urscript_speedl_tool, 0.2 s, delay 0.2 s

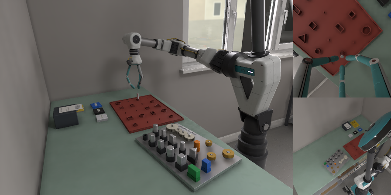R -80 361 1197, 1 100 -1, -60 1 80, 24, tips 0 -18 199, 16 9 199, -16 9 199. Base. Camera 1301, -2 34 94, 100 5 0

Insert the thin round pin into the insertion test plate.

speedl(in_tool([0.002, -0.002, 0.042, -0.03, 0.00, -0.04]), a=5)
rq_move(221)
set_thumb([0.000, 0.000, 0.000])
set_index([0.000, 0.000, 0.000])
set_middle([0.000, 0.000, 0.000])
set_base([0.000, 0.000, 0.00])
